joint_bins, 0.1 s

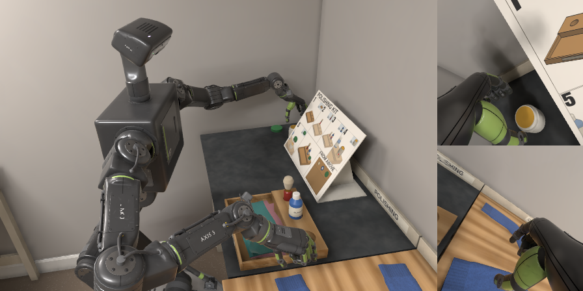R joints 53 75 -68 127 29 -52 63, 475 -282 144, 26 1 -97, 96 9 26, 41, tips 15 8 124, 15 85 125, 7 44 74, -10 40 66, -21 39 59. L joints 34 58 -11 62 50 -62 8, 525 621 101, 0 -1 -100, -90 -43 1, 72, tips 15 -4 124, 21 -90 126, 4 -90 125, -13 -91 122, -27 -89 109. Torso joints 439. Base. Camera 396 -945 880, -14 85 -51, 99 12 -7

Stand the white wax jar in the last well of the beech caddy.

128 128 128 128 128 128 128 110 128 128 128 128 128 128 128 128 128 128 128 128 128 128 128 128 128 128 127 128 128 128 190 128 128 128 128 128 128 128 128 128 128 128 128 128 128 128 128 128 128 128
